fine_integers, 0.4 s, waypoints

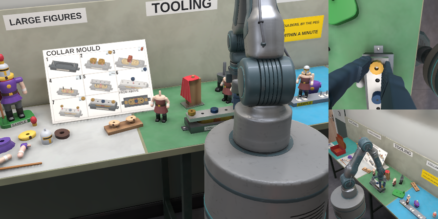R 354 -162 71, -1 -1 -100, -87 49 0, 28. Base. Camera -647 600 691, 81 -37 -45, -44 -90 -5
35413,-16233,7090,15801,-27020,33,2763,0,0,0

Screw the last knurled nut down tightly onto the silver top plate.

36624,-15531,7064,1634,-31336,33,42,0,1,0
